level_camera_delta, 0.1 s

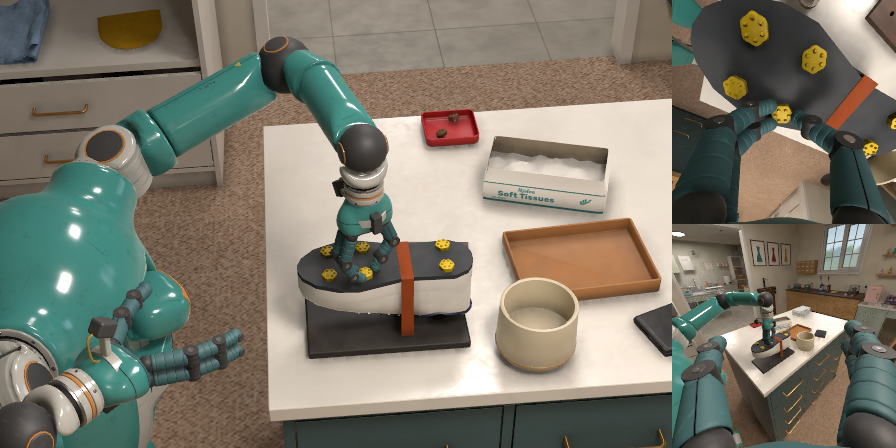R -212 914 918, 64 7 77, 77 -1 -64, 126, tips 0 -75 146, 12 74 147, -12 74 147. L 0 1202 1311, 0 100 0, 88 0 47, 14, tips 0 16 145, 12 -16 146, -12 -15 146. Base. Camera 1364, -3 65 76, 100 4 0

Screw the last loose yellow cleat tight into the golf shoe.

R500500500 L501501499500555500486t500493498i500506498m500506498 B500500500
